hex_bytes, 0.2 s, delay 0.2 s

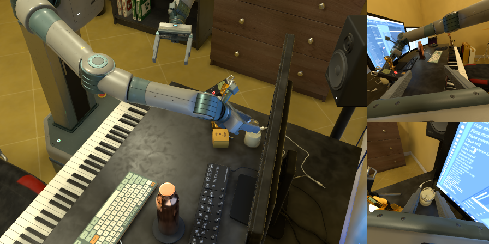R 246 976 873, 67 67 32, 44 0 -90, 48. L -40 902 1131, -12 21 -97, -99 0 12, 110. Camera 1087, 1 74 67, 100 -1 0

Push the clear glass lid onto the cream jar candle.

7BC7FF85A800800800B4D8008007FF800800800242
